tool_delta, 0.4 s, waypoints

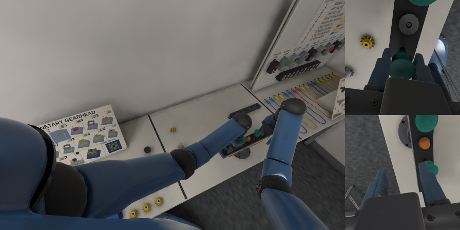R 455 667 391, 1 100 2, -41 -2 91, 51. L 289 749 377, 1 100 -1, 41 -1 -91, 36. Base. Camera 908, 0 78 62, 100 0 0

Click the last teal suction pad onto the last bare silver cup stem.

R501500501 L500501511501500501489 B500500500
